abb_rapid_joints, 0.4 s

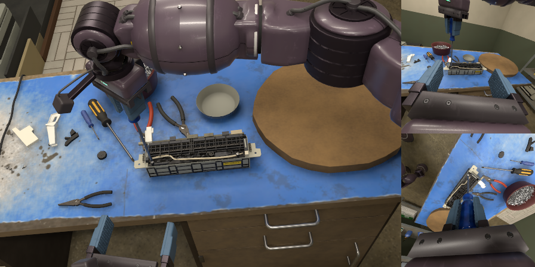R joints 92 32 -66 51 -98 91 -56, 789 -112 259, 1 -1 -100, 100 6 1, 23. L joints 36 39 -36 112 -119 14 -13, 609 37 235, 55 -84 -1, -84 -55 0, 94. Torso joints 216. Camera 329 103 801, 47 -37 -80, -73 -67 -11
T_ROB_R: MoveAbsJ [91.6,32.0,-66.0,51.4,-97.7,90.9,-56.2], vmax, fine, tool0;
T_ROB_R: g_MoveTo 22.7;
T_ROB_L: MoveAbsJ [35.7,39.3,-36.3,112.0,-119.5,14.0,-13.0], vmax, fine, tool0;
T_ROB_L: g_MoveTo 93.9;
Set_torso [215.9];

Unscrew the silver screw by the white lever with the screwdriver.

T_ROB_R: MoveAbsJ [92.1,31.8,-67.7,50.4,-95.8,89.8,-107.8], vmax, fine, tool0;
T_ROB_R: g_MoveTo 0.0;
T_ROB_L: MoveAbsJ [35.8,39.3,-36.2,112.0,-119.5,14.1,-13.0], vmax, fine, tool0;
